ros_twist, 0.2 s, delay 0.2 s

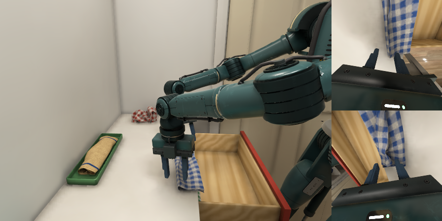R 490 -141 819, -25 -1 -97, 97 -1 -25, 44. L 517 107 822, -8 0 -100, -98 20 8, 44. Base. Camera 481 665 1208, 11 -94 -32, -99 -11 0

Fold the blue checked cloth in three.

right_twist: {linear: {x: 0.000, y: 0.000, z: 0.000}, angular: {x: 0.00, y: 0.00, z: 0.00}}
right_gripper: {position: 0.044}
left_twist: {linear: {x: 0.075, y: -0.035, z: 0.001}, angular: {x: 0.00, y: -0.38, z: 0.11}}
left_gripper: {position: 0.044}
cmd_vel: {linear: {x: 0.000, y: 0.000}, angular: {z: 0.00}}
